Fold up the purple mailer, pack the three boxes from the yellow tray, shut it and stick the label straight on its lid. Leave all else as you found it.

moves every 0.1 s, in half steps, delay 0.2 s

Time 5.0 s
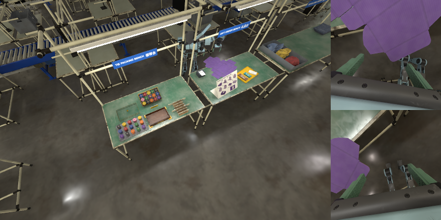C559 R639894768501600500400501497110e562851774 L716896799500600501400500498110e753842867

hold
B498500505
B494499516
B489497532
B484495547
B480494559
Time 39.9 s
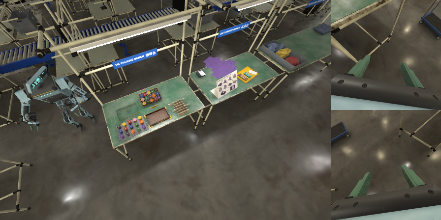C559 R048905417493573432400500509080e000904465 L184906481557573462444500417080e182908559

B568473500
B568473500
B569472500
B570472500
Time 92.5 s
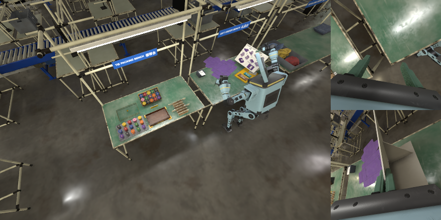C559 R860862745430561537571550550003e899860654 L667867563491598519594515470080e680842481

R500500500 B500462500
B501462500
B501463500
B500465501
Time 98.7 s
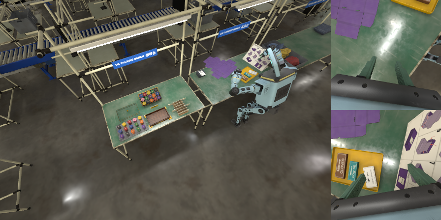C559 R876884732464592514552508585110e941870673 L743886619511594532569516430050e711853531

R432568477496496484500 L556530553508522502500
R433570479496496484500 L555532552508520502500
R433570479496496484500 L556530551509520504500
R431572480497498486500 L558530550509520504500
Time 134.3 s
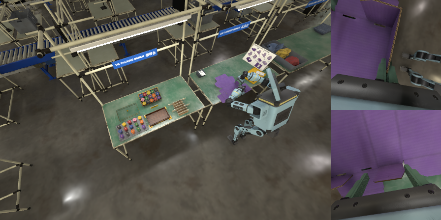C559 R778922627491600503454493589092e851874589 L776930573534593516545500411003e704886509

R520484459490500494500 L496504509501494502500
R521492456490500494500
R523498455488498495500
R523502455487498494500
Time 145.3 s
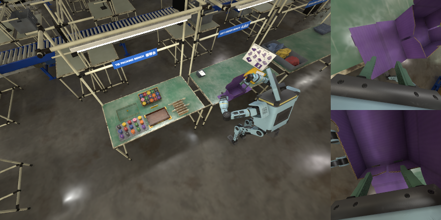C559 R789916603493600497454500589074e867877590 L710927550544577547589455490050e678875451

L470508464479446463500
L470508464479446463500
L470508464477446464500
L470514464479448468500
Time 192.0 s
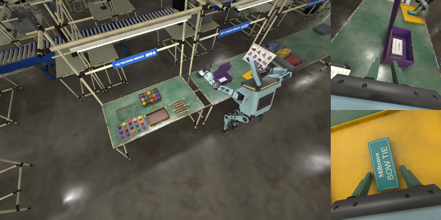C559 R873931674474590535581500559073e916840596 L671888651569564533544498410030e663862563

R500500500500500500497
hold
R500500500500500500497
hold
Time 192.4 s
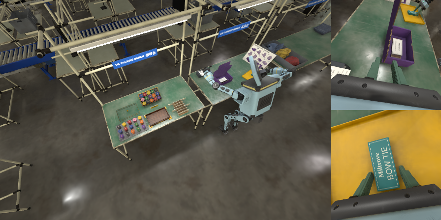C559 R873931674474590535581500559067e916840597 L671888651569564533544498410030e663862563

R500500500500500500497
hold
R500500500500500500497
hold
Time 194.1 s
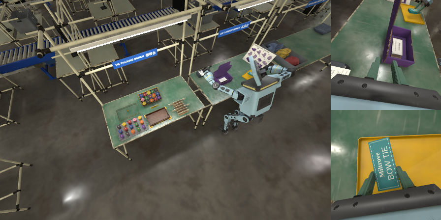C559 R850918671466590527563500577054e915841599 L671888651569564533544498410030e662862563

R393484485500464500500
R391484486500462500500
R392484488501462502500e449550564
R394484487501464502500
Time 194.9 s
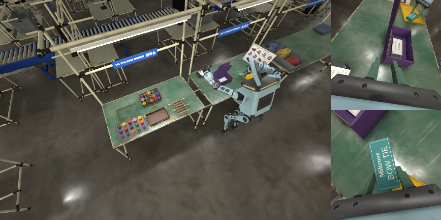C559 R803911665456590506513500599054e897863623 L671888651569564533544498410030e662862563

R395490489501464502500
R395494489501464502500
R393498490500464500500e393512542
R392502492500464500500e387506537
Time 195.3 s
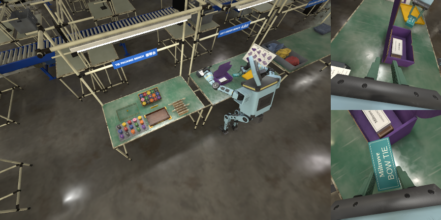C559 R783908662456590495489500599054e878870635 L671888651569564533544498410030e662862563

R392502492500464500500e385504529
R392502492501470502500e387502520
R393500494501484502500
R394502496500494500500
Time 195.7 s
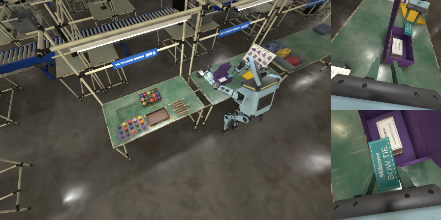C559 R757908660460590482460500592054e854873643 L671888651569564533544498410030e662862563

R396508495
R414530494
R444568490501502502500
R472582491
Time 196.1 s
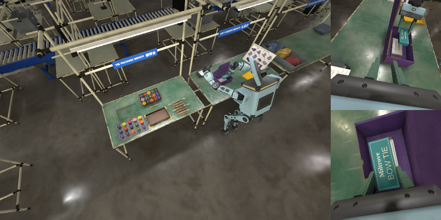C559 R734910659461590480454500589054e830872644 L671888651569564533544498410030e662862563

R491564496
R500534500
R503514501
hold
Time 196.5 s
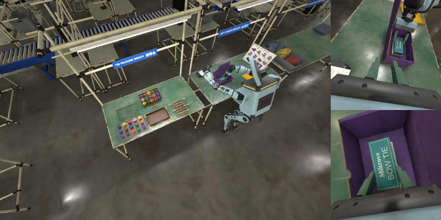C559 R729924657461590480455500589054e823878641 L671888651569564532544498410030e662862563

hold
R500500500500500500515
R500494500
R500468500e502478508
R501442502
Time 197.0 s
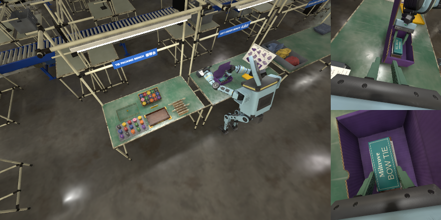C559 R729924657460590480455500589061e823879640 L671888651569564533544498410030e662862563

R501428502
R507434501
R538448506496498505500
R571466512490496510500
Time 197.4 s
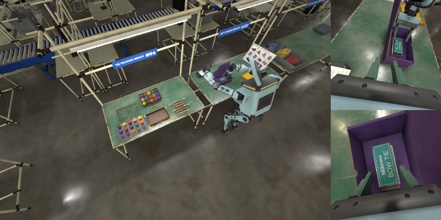C559 R729916657460590481455500589069e823874642 L671888651569564533544498410030e663862563

R589476523488496511500
R589476530488496511500
R584476538488496511500
R579476542490498510500e562492499
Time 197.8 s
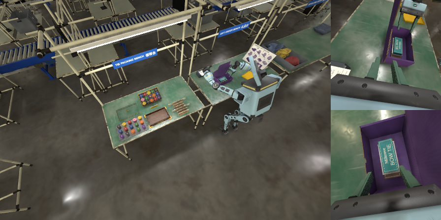C559 R739906659457587476454501589069e836873644 L671888651569564533544498410030e663862563

R575474551490498510500e550486499 L498500501500498500500
R570474559491498512500
R559472568491500512500
R545468575492502514500
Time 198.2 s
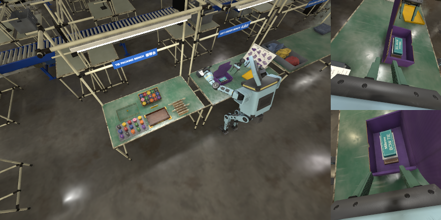C559 R759900669449580468452504587069e849872644 L671888651569564533544498410030e662862563

R520464580493502516500
R497464580493504516500
R476466567496506514500
R462472551500506512500
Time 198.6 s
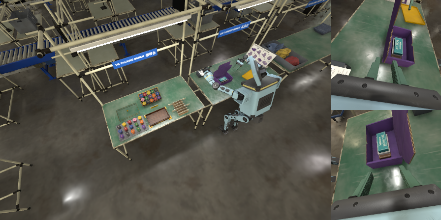C559 R769893685441572463451505587069e848868645 L671888651569564533545498411030e662862563

R455476542501506511500
R467484528499504507500
hold
hold
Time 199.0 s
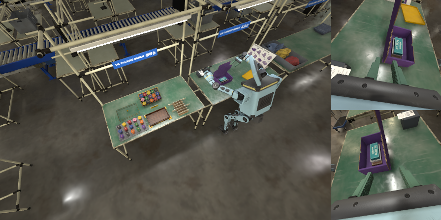C559 R762887697433565464454502589069e831859647 L671888651569564533545498411030e662862563

hold
hold
R498500501
L499500498
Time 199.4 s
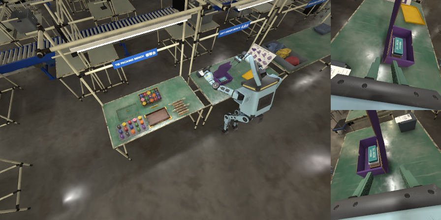C559 R761886698432564464455502589069e827857647 L671888651569564533545498411030e662862563

hold
hold
hold
R496508493500504500460 L507508505500500500496
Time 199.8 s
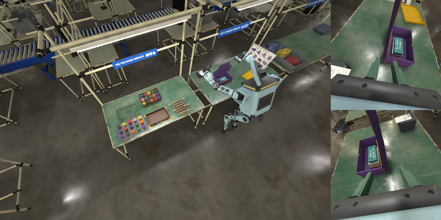C559 R760886698432564464455502589069e827856647 L671888651569564533545498411030e662862562

R491518484499508498460 L518518511
R485526481499506498467 L527526515
R474526483 L530528517
R468528484 L531530514499500498500
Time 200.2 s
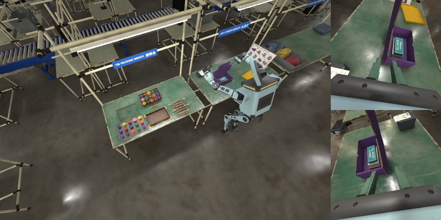C559 R759888696431564467458502591037e831861647 L673890653569564533544498410026e663863563

R468528484 L529528514e507510505
R482518492 L519516510
R494506497 L506504503
hold
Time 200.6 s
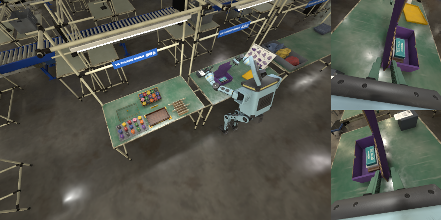C559 R753894693431564467458502591026e831866646 L679896655570564533544497410026e665867565

hold
R500502500500500500474 L500500500500500500474
hold
hold
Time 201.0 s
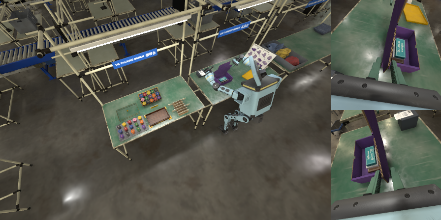C559 R753894693431564467458502591026e830866645 L680897656570564533544498410026e665867565

hold
hold
hold
R500498500500504500500e513498502 L500500500500498500500
R501500497500514500500 L502500496501486502500
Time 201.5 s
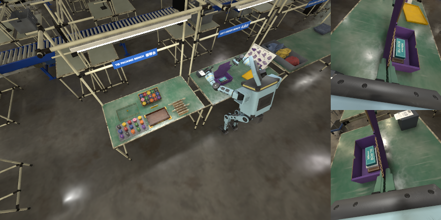C559 R753895693431564467458502591002e830867645 L680897656569564533545498411002e665867565

R504500491502526499500 L504500491501474502500
R505500485502530499500 L506500487499470503500
R504500484500534500500 L506500487499466503500
R502500483502542499500 L509502488499456503500
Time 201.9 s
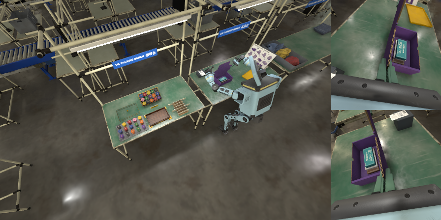C559 R753894692428565474468501595002e838870645 L681897655566564540553498415002e661870559

R502500478502552499500 L513502486499448503500
R502500478500548500500 L514502485498452501500
R499502482500538500500e542496492 L512502489498460501500
R498502488500532500500 L510502494498466501500
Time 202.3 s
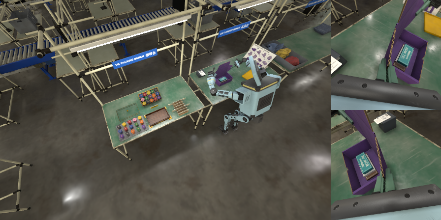C559 R753894689423564499498500600002e855875642 L683896652549564559577500436002e654874545

R498502488500532500500 L510502494498468501500
R498502488499532498500 L510502494497468499500e495492491
R496502489499530498500 L511504496497468499500
R496502489500530500500 L510504497498468501500
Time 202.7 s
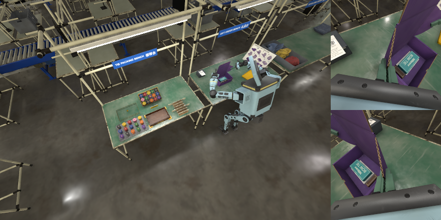C559 R753894685425564519525499597002e862875640 L686896650532564570591501458002e651874538

R496502489500532500500 L511504496498468501500
R492502486500542500500 L514506497497458499500
R488502484500554500500 L520506498497444499500
R486502483500562500500 L522506502499436498500
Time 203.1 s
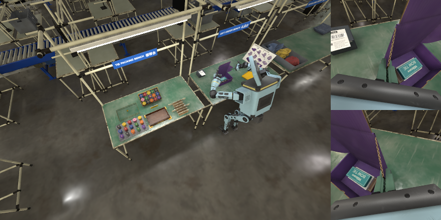C559 R753894683432563536546499589002e862876640 L689896649514563576598501481002e651875538

R482502485500564500500 L523506503499434498500
R481502488499562503500 L522506506501436497500
R481500490499560503500e403514500 L520506507501438497500
R486502492502544503500e433506499 L514508504502456496500
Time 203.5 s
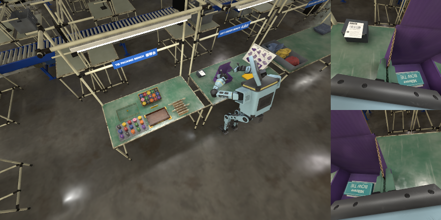C559 R749895679453562562580499561002e849882640 L694896649480562576597501525002e659881549

R496504493507522505500e473508497 L506510499506478499500
R506510490517506509500 L503516489517492506500e500516488
R511516482529502514500 L504524482528496512500
R514522480535500517500 L504528479534498515500
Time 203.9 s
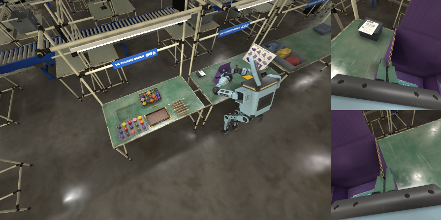C559 R747895676473559576594501533002e836885639 L697896650457559569585500553002e669885560

R512524481538498518500 L502530478535500517500
R512526484537496516500 L501532481535500517500
R512526484537494516500 L500532479533502518500e497530463
R514528485538494515500 L499534482534504520500e496524465
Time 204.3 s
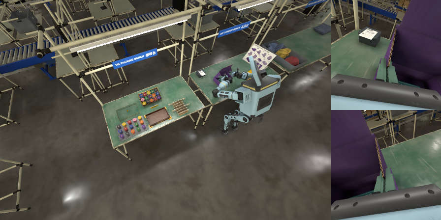C559 R749899672467535587594503534002e843892635 L699901646452535581586497552002e668891552

R514528488537492513500 L497532483532506521500
R509520492526494508500 L496524489522502515500
hold
L495506499
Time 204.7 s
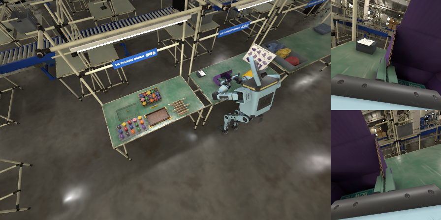C559 R751904669460510591592503540002e850899630 L701906643454510588588497547002e667897545

L495504499
R501500502499502503540
R503500501499502503540
R502500499498500501540
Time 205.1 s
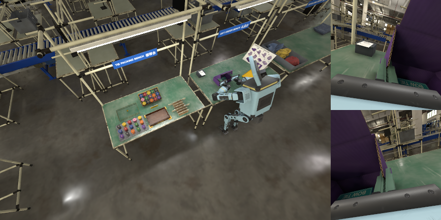C559 R751906669458501591591501542002e851899629 L701908642455501589589498545002e667898544

R499502498498500501540
R500502500500500500540
Re500494504
hold
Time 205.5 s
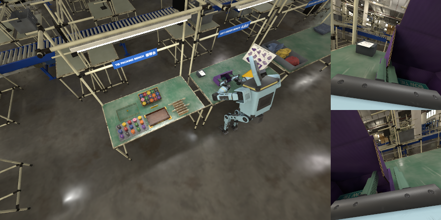C559 R752906669459501591591503541048e851900629 L700908641454501589589498546002e667898544

R498500501
R499502498
R509508476
R525516447
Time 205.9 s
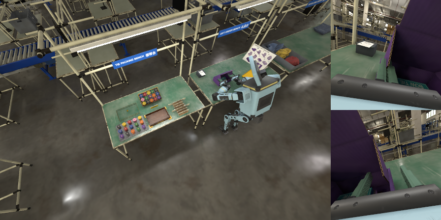C559 R752906669459501591591502541073e851899630 L700908641454501589589498546002e667898544

R547512453
R564498482499498498500e563484497
R555488503497482486500e581448514
R533486509494462469500e592418521
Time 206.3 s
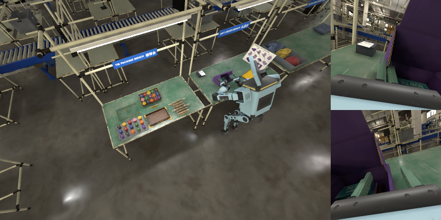C559 R755908661458502591591502542073e855902626 L700908641454501589589498546002e667898544

R517482506492452461500e591398522
R512480505490450458500
R508476502490452458500
R507472501490454462500
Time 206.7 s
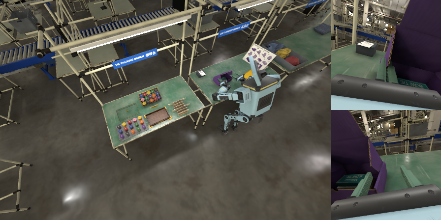C559 R765906662444511582582491557073e874886630 L700908641454501589589498546002e667898543

R505474501488460467500
R503476501489468472500
R500478500491474475500 L498502501499500498500
R499480498492476477500
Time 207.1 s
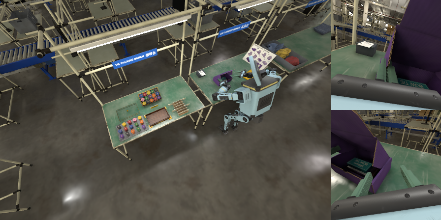C559 R768900662426538555549475584073e885865632 L700908641454501589589498546002e667898543

R499478498492476477500e493432511
R497476499492476477500
R496472500492476474500
R496472498492476474500
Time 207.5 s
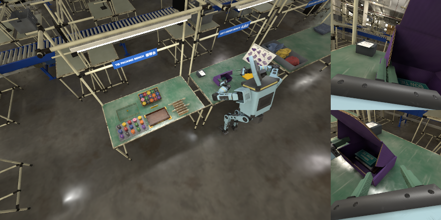C559 R768895662425552540531474592073e885852634 L700908641454501589589498546002e667898543

R494470497491476475500
R492466498491478475500
R489462497491478475500
R488460495491478475500
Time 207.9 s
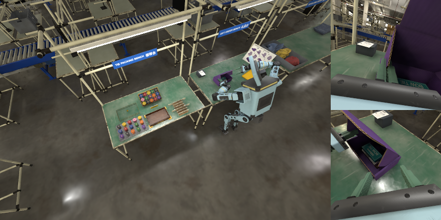C559 R767889662429566524510475596073e880839636 L700908641454501589589498546002e667898544

R483452498490476471500e443454517
R474436499491470464500
R461422497490468458500
R452420497491472457500
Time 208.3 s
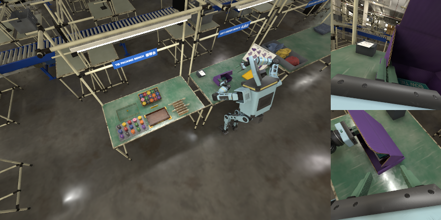C559 R764879662442581507487483598073e871831640 L700908641454501589589498546002e667898543

R444426499497476458500
R436434500503482461500e351442486
R423454502513488467500e356452474
R416484506526494474500e368468467
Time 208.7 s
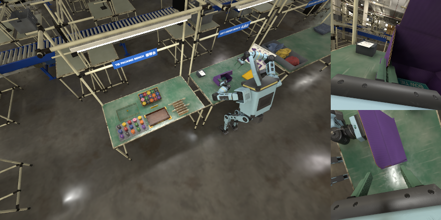C559 R755862661470595493463496593073e844818642 L700908641454501589589498546002e667898543

R416520511534498483500e395486470
R426554512538500494500e429500481
R447560512533502502500
R476538507518502504500 L498504501
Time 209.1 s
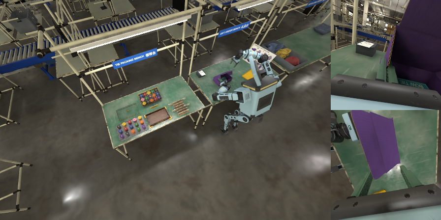C559 R740857661489599503457492590073e817811636 L700908641454501589589498546002e667898544

hold
hold
R499502503
R501504493
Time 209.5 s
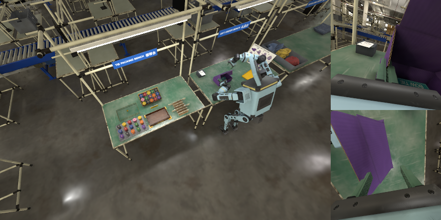C559 R731866663489597522458476587073e812812635 L700908641454501589589498546002e667898543

R505512472
R511520459
R514530460499500498500
R513538467
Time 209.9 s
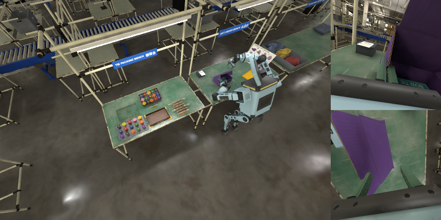C559 R731867660489597522458476587073e813812635 L700908641454501589589498546002e667898543

R512546472496500498500e512504505 L498502501
R510552478
R508554486496500498500
R505558493494498497500
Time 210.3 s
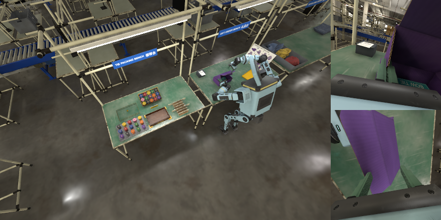C559 R734874653490597521458477587073e816812636 L700908641454500589589498546002e667898543

R502558499491498496500
R498558508490500494500
R493554516487500494500
R489550525486500492500e467540503
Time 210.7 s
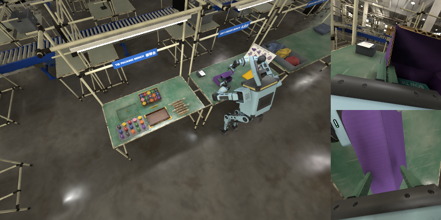C559 R735885651491598517457481588073e815817638 L700908641454500589589498546002e667898543

R484542532486500492500
R486532531490500494500
R490518519495500499500
hold
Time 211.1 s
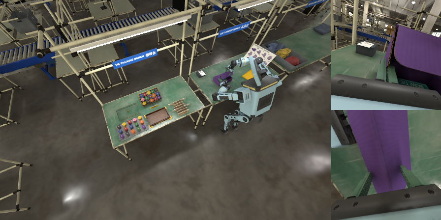C559 R733894656497600507456492590073e809825639 L700908641454500589589498546002e667898543

hold
hold
R498506504 L493502499497500499538
R499510505500500500500 L493504495
